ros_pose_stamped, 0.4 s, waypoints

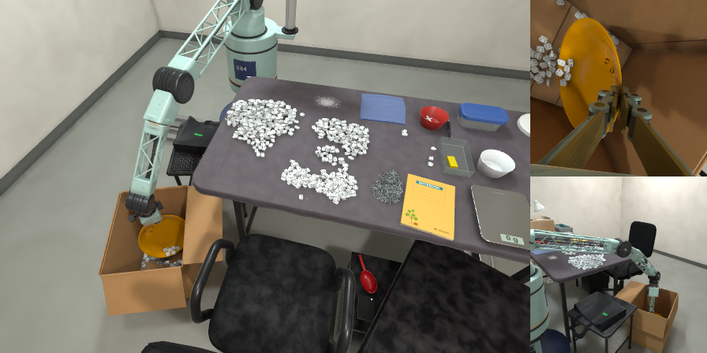R 924 -248 297, -28 -26 -93, -67 -64 38, 5. Base. Camera 1520 497 1561, -61 -18 -77, -26 97 -2
pose: {position: {x: 0.9235, y: -0.2483, z: 0.2974}, orientation: {x: 0.902, y: -0.386, z: -0.078, w: 0.175}}
gripper: {position: 0.0048}
base: {forward: 0.0000, left: 0.0000, turn_left: 0.000}

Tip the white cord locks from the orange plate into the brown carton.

pose: {position: {x: 0.9180, y: -0.2422, z: 0.3059}, orientation: {x: 0.894, y: -0.379, z: -0.098, w: 0.218}}
gripper: {position: 0.0000}
base: {forward: 0.0000, left: 0.0003, turn_left: 0.000}
